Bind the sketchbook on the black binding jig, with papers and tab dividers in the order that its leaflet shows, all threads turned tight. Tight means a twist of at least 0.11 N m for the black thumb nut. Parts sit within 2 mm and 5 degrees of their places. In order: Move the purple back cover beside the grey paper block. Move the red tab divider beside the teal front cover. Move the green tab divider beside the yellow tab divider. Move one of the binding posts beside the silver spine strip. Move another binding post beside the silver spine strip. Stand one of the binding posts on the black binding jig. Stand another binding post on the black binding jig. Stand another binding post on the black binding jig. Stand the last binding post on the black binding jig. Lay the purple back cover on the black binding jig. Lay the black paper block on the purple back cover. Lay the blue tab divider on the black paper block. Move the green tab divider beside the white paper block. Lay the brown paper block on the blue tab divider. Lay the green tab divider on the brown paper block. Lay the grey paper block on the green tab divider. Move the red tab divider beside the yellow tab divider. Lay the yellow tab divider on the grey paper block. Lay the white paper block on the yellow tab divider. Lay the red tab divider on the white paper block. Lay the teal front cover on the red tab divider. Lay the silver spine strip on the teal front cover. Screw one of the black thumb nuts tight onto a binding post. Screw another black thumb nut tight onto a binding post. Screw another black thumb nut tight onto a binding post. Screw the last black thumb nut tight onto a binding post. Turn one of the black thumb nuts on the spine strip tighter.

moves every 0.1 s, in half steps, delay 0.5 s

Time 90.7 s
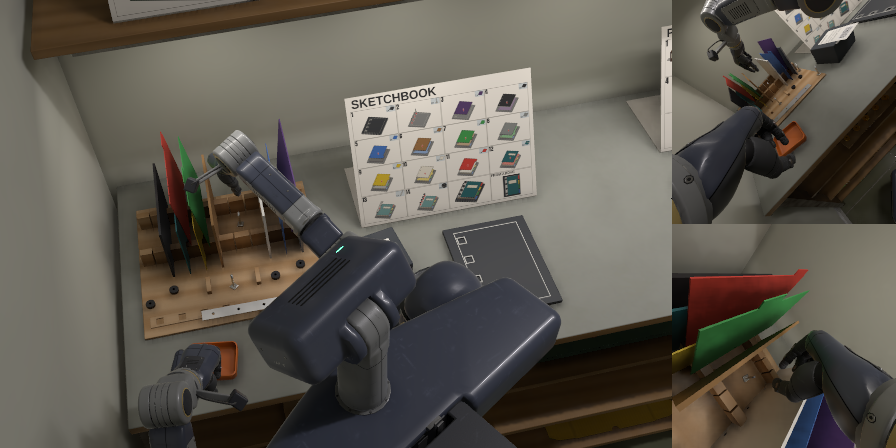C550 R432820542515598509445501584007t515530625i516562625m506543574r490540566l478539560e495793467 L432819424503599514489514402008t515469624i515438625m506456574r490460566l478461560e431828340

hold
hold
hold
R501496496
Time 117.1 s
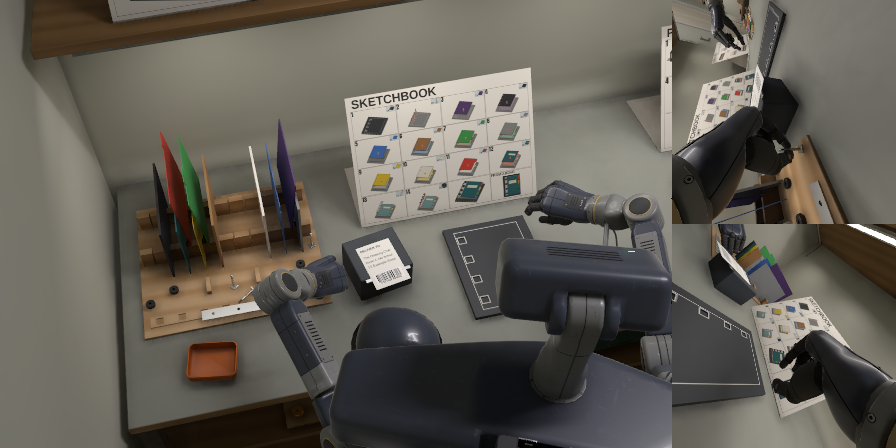C550 R595829523469583547415454525009t515530624i515564626m506544574r490540566l479539560e632807420 L481843492484582555404500471000t515462623i516447625m506456568r490460561l479460555e494829397

Lt501495499i501503499m500499499r500498499
Lt501497499m500500501r500499501l500500501
L500492498m500501503r500500502l500501502
L500478498m500501503r500501503
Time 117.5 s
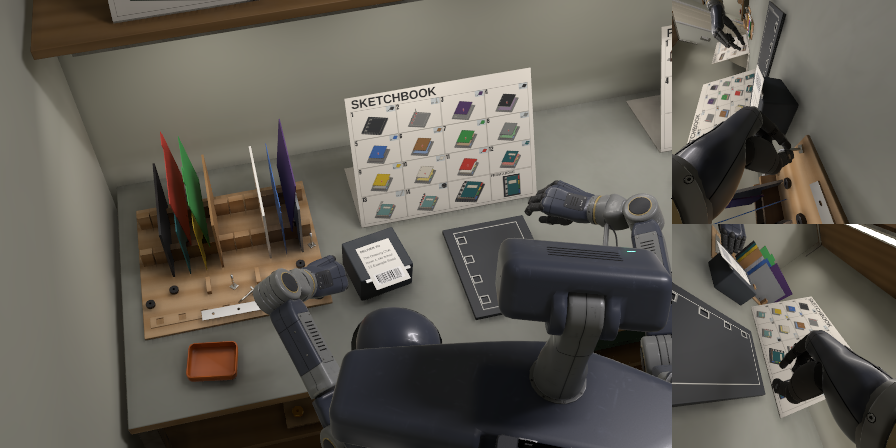C550 R595829523469583547415454525009t515530624i515564626m506544574r490540566l479539560e632807420 L481843492484582555404500471000t515462624i517447625m506456565r490459558l479459552e494829397

L500456498500502502500i500503499l501501502
L501436496
L511428483500500500500
L524432463500498500500
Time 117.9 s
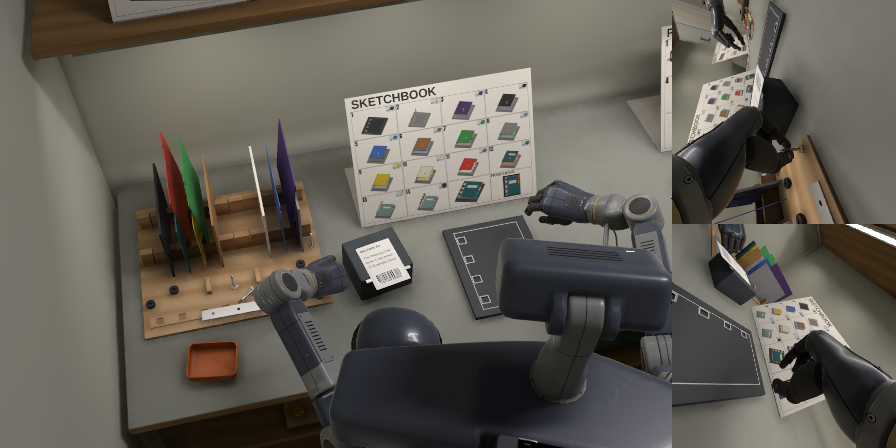C550 R595829523469583547415454525009t515530624i515564626m506544574r490540566l479539560e632807420 L481843492484582555404500471000t515463624i517446625m506456564r490457557l478458552e493829397

L543436470498496502500
L566440504495492503500t501495499i501504499m500500501
L582448533493490503500t500496499i500503499
L588458542493490503500
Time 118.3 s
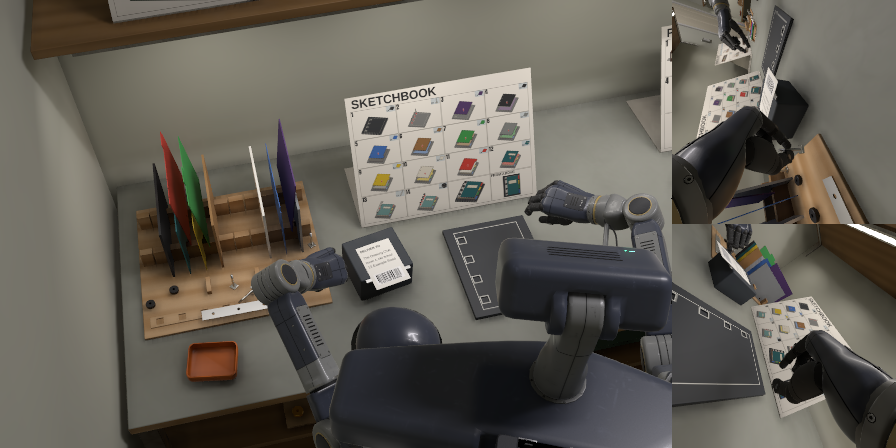C550 R595829523469583547415454525009t515530624i515564626m506544574r490540566l479539560e632807420 L481833491484582555404500472000t515463624i517446625m506456566r490458560l479460554e489828400

L590470543495490503500i500505498
L594486543495490503500t501495499e488476561
L595504541495490505500t501494498i501506498m500500499r500500499l500500499
L594516543495490505500t501493498i501507498m500499498r499499498l500499498
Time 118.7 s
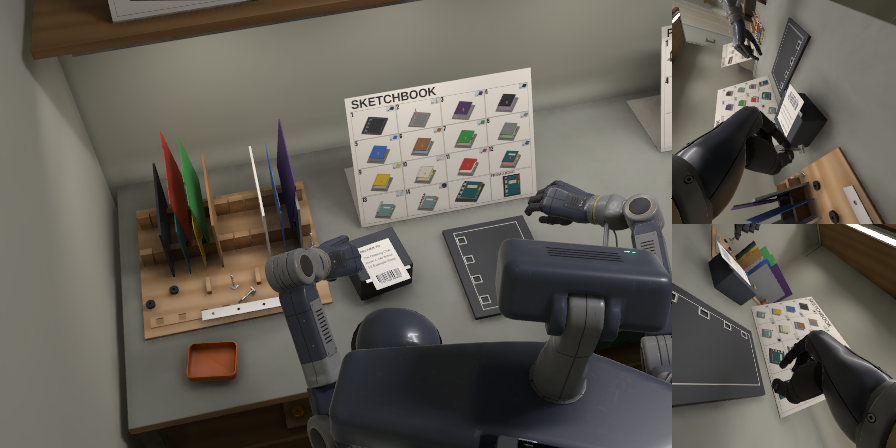C550 R595829523469583547415454524009t515530624i515564626m506544574r490540566l479539560e632807420 L492819489480583552405497468000t515462624i517446625m506456567r490458560l479460554e486826406

L594524543495490503500t501492497i501508497m500500497
L592526543493490503500t501492497i501509496m500500497r500499498l500499498
L590528543493490503500m500499498r500499498
L592528543495490503500t501491497i501508497m500499498
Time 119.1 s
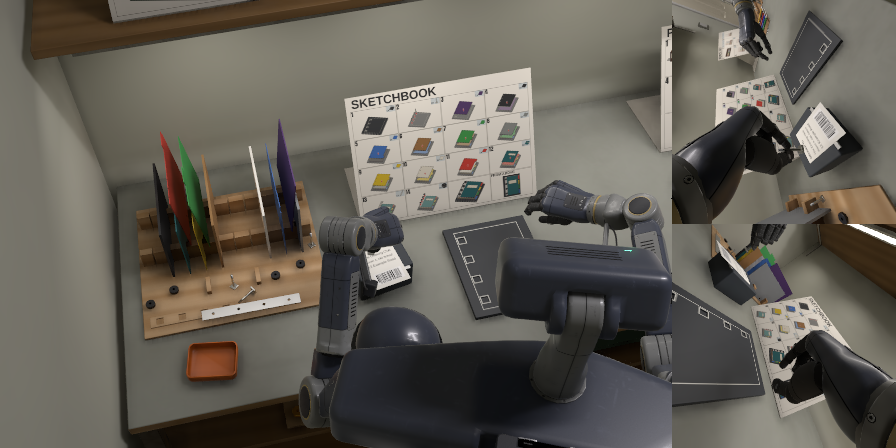C550 R595829523469583547415454525009t515530624i515564626m506544574r490540566l479539560e632807420 L512814499473585546408492461000t515462624i516446625m506456567r490458560l479460554e483821419

L592528543495490505500
L590526543495490505500
L577532540495492503500
L555542535498494502500
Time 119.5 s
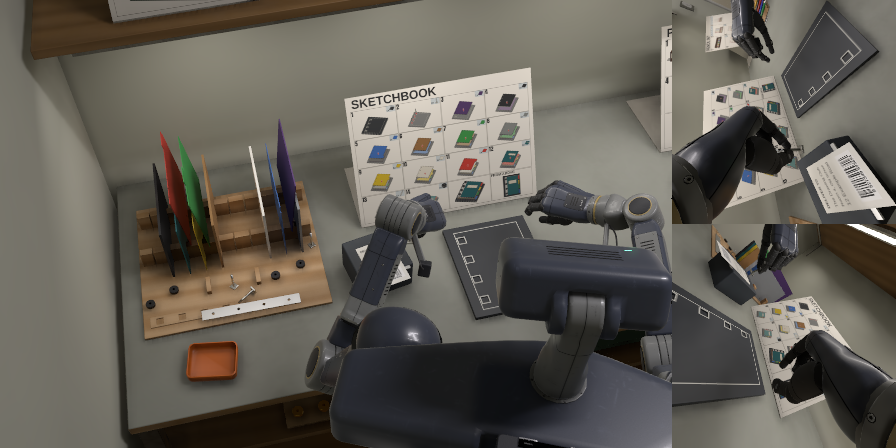C550 R595829523469583547415454525009t515530624i515564626m506544574r490540566l479539560e632807420 L532820509467586539412487454000t515462624i516447625m506456564r490457557l478459552e489816433

L530548525
L509548518
L498546512
L494538509500500500500t502493498i501507498r500500499
